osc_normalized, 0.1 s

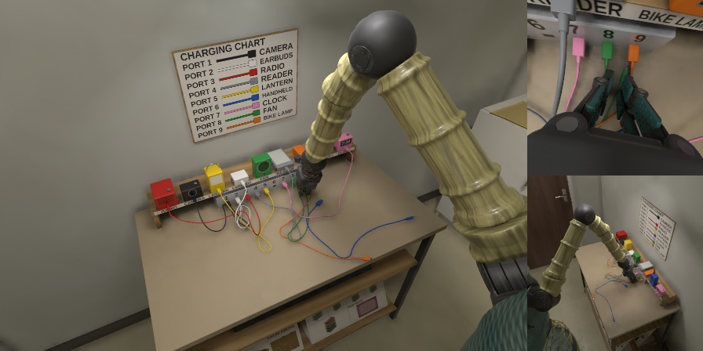R 535 -684 27, 15 -37 -91, -92 -39 1, 17. Base. Camera 477 211 852, 18 -74 -64, -98 -19 -5

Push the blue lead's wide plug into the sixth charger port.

[0.000, 0.000, 0.000, 0.002, -0.017, 0.000, 1.00, 0.000, 0.000, 0.000]
